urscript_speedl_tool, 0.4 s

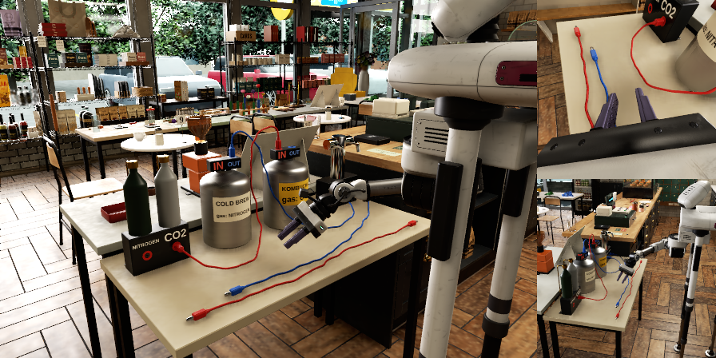R 42 525 1103, -77 62 -18, -41 -26 87, 32. Base. Camera 614, 0 29 96, 100 1 0

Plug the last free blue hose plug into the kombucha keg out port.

speedl(in_tool([0.173, -0.104, 0.222, 0.55, 0.08, 0.11]), a=5)
rq_move(182)
set_base([0.000, 0.000, 0.000])
